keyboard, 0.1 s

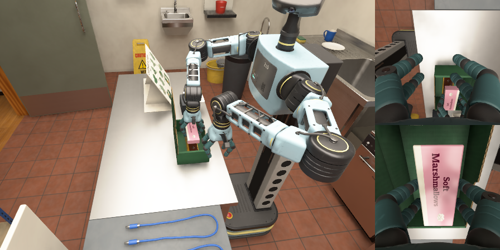R 36 730 779, 0 100 0, 99 0 12, 52, tips 18 -33 131, 19 36 131, -19 36 131, -19 -33 131. L 127 620 556, 0 100 0, -99 0 -13, 46, tips 18 32 131, 19 -31 131, -19 -32 131, -19 31 131. Base. Camera 834, 2 66 75, 100 -2 0

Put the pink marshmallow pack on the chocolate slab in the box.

R> f8 x15
